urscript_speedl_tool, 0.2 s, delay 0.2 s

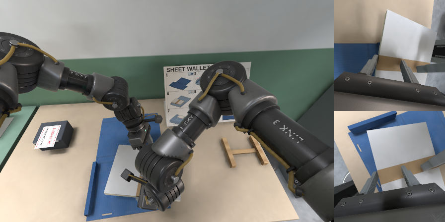R -86 598 183, -39 88 28, 14 -25 96, 65. L -67 598 317, 31 91 -27, -11 -25 -96, 62. Base. Head 0 48. Camera 1510, 0 74 67, 100 0 0

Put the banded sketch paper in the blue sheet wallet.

speedl(in_tool([0.000, 0.000, 0.000, 0.00, 0.00, 0.00]), a=5) # right
rq_move(114) # right
speedl(in_tool([0.000, 0.000, 0.000, 0.00, 0.00, 0.00]), a=5) # left
rq_move(119) # left
set_base([0.000, 0.000, 0.02])
set_head([0.00, 0.00])
